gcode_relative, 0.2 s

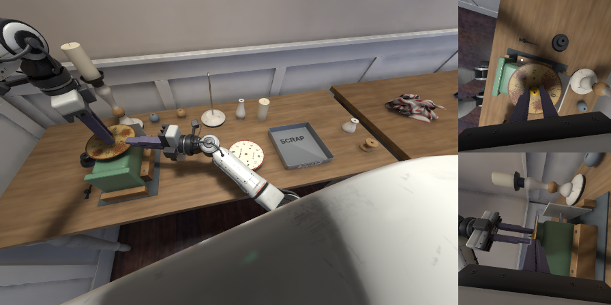R 552 147 153, 44 90 0, 0 0 -100, 1. L 582 208 171, 0 0 -100, 97 25 0, 25. Base. Head -22 54. Camera 137 -27 534, 54 -22 -81, -37 -93 0

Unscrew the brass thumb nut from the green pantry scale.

T1 G91 G1 X0.0 Y0.0 Z0.0 A0.0 B0.0 C0.0 S0.0
T2 G91 G1 X0.0 Y0.0 Z0.0 A0.0 B-0.1 C25.0 S0.0
